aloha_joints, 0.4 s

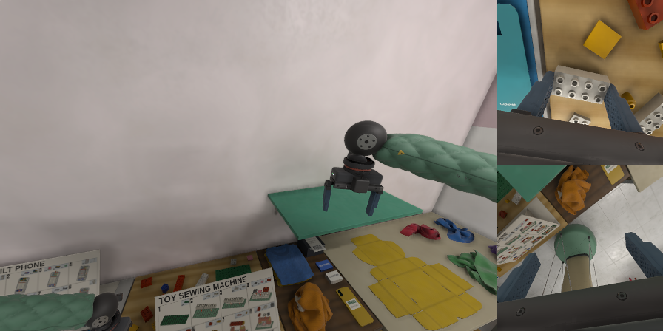R joints 94 52 -74 124 -77 105 -107, 611 -197 581, 0 0 -100, 0 -100 0, 110. L joints 73 87 -123 120 58 -49 58, 405 552 32, -1 0 -100, 24 -97 0, 62. Torso joints 854. Base. Camera 153 19 874, 92 16 -35, 17 -99 0
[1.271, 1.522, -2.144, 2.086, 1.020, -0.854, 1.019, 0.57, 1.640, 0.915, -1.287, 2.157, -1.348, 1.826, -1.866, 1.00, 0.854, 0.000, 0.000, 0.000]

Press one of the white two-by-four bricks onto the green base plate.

[1.292, 1.434, -2.038, 2.047, 1.127, -0.946, 1.030, 0.45, 1.638, 0.915, -1.288, 2.154, -1.349, 1.825, -1.868, 1.00, 0.854, 0.000, 0.000, -0.001]
